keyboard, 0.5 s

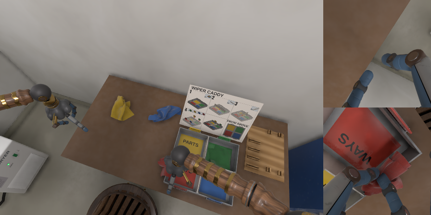R 79 996 163, 0 100 0, -95 0 31, 0, tips 0 -7 178, 129 0 171, 2 10 179, -116 0 177. L -553 943 434, 0 100 0, -54 -1 -84, 30, tips 0 25 179, 146 0 157, 0 -25 179, -144 0 159. Base. Camera 1090, 0 88 48, 100 0 0

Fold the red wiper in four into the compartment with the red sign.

R> d32 f1 s10
